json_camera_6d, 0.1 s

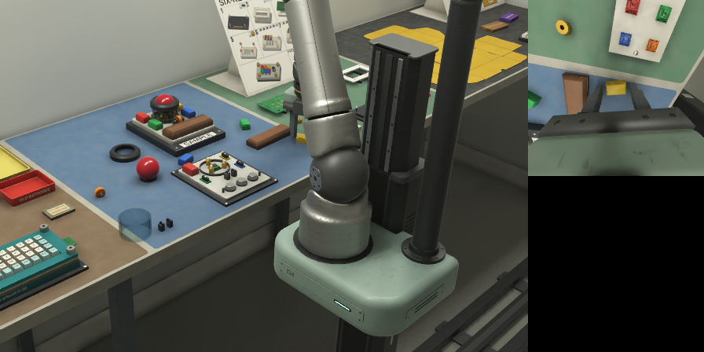R 105 -106 1911, -3 87 50, 87 26 -41, 49. Base. Camera 883, 3 -86 -50
{"arm": {"position": [0.105, -0.106, 1.911], "rotation": [0.484, -0.425, 0.765, 0.875, 0.265, -0.406], "gripper": 0.049}, "base": [0.000, 0.000, 0.000]}

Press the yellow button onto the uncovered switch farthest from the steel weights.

{"arm": {"position": [0.105, -0.105, 1.913], "rotation": [0.484, -0.426, 0.765, 0.875, 0.266, -0.406], "gripper": 0.049}, "base": [0.000, 0.000, 0.000]}
